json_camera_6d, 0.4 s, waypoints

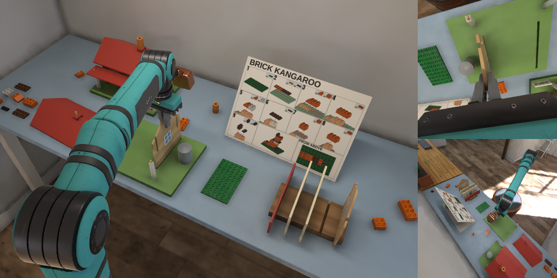R -140 -52 1150, 0 67 74, -89 -34 32, 5. Base. Camera 977, 0 -68 -74
{"arm": {"position": [-0.140, -0.052, 1.150], "rotation": [-0.465, 0.654, -0.597, -0.885, -0.342, 0.316], "gripper": 0.005}, "base": [0.000, 0.000, 0.000]}

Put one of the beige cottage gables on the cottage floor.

{"arm": {"position": [-0.140, -0.047, 1.156], "rotation": [-0.465, 0.655, -0.596, -0.885, -0.342, 0.316], "gripper": 0.000}, "base": [0.000, 0.000, 0.000]}
